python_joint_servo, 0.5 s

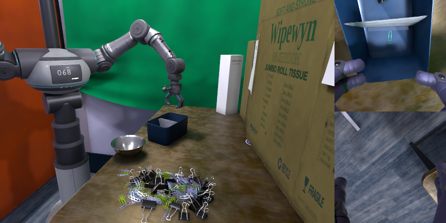R joints 149 19 -11 85 -12 -61 -103, 358 -319 229, 0 0 -100, 0 100 0, 83, tips 0 -50 96, 8 49 97, -8 49 97. L joints 134 31 -2 85 -25 -49 -6, 360 333 123, -2 -3 -100, -100 -2 2, 44, tips 0 28 84, 8 -27 85, -8 -27 85. Torso joints 273. Camera 948 -249 361, -70 65 -30, 68 73 1
right.servo_j([2.599, 0.329, -0.185, 1.477, -0.203, -1.071, -1.805])
right.gripper.move(0.083)
right.move_thumb(0.000, -0.050, 0.096)
right.move_index(0.008, 0.049, 0.097)
right.move_middle(-0.008, 0.049, 0.097)
left.servo_j([2.331, 0.535, -0.033, 1.477, -0.430, -0.848, -0.107])
left.gripper.move(0.044)
left.move_thumb(0.000, 0.028, 0.084)
left.move_index(0.008, -0.027, 0.085)
left.move_middle(-0.008, -0.027, 0.085)
torso.move(0.273)

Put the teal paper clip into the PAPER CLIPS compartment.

finish()
